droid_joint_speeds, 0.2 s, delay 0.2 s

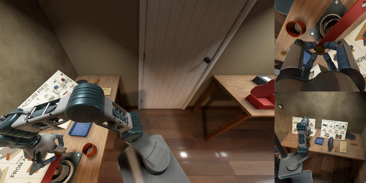R joints -27 -50 20 93 -1 67 18, 294 466 147, -1 0 -100, 49 87 -1, 36, tips 0 -27 158, 28 0 157, 0 28 157, -27 0 158. Torso joints 542. Base. Camera 13 129 715, 63 -30 -72, -42 -91 0

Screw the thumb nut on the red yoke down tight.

[0.15, -0.17, 0.05, -0.07, -0.02, 0.00, -1.95, 0.78, 0.000, 0.000, 0.000, 0.000, 0.000, 0.000, 0.000, 0.000, 0.000, 0.000, 0.000, 0.000, 0.000, 0.000, 0.000, 0.00]
